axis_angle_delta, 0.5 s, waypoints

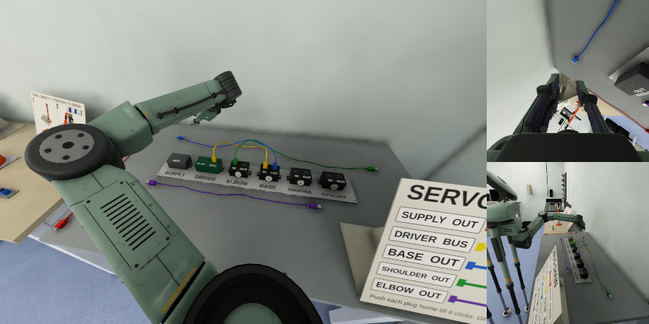R 811 281 163, 39 67 -64, -82 -7 -57, 30. Base. Camera 237 10 502, 71 9 -70, 12 -99 0

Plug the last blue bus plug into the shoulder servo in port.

position: 3.1 5.9 -9.8; rotation: 0.74 0.42 -0.52 32.5
